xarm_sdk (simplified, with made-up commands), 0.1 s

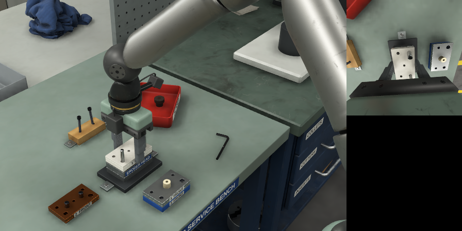R 575 11 59, 0 0 -100, -100 0 0, 56. Camera -35 583 741, 53 -63 -58, -77 -64 0
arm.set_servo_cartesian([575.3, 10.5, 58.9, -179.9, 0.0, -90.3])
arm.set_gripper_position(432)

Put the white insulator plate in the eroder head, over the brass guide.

arm.set_servo_cartesian([575.4, 10.6, 55.7, -180.2, -0.2, -90.3])
arm.set_gripper_position(300)
